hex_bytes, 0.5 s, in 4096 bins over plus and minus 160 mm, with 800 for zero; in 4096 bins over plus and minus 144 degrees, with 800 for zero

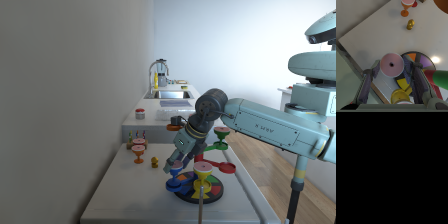R 24 324 599, -35 87 35, 70 0 71, 55. Base. Camera 1292, 0 25 97, 100 0 0

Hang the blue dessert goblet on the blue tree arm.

7B280088E800805800961800800800
